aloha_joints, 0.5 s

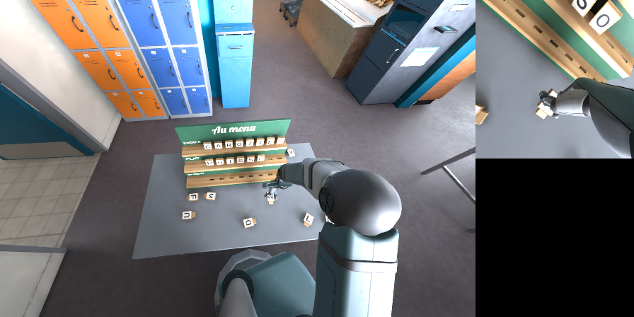R joints -67 45 107 25 -3, 218 415 54, -19 -53 -83, 28 78 -56, 0, tips 53 61 111, 21 43 63, 4 51 120. Torso joints 710. Base. Head 70 58. Camera -36 238 828, 18 50 -84, 94 -34 0
[-1.176, 0.790, 1.862, 0.443, -0.055, 0.00, 0.053, 0.061, 0.111, 0.021, 0.043, 0.063, 0.004, 0.051, 0.120, 0.710, 0.000, 0.000, 0.000, 1.220, 1.005]

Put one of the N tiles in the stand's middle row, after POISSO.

[-1.178, 0.880, 1.811, 0.453, -0.059, 0.00, 0.047, 0.066, 0.110, 0.021, 0.042, 0.063, 0.005, 0.049, 0.119, 0.710, 0.000, 0.000, 0.000, 1.218, 1.005]
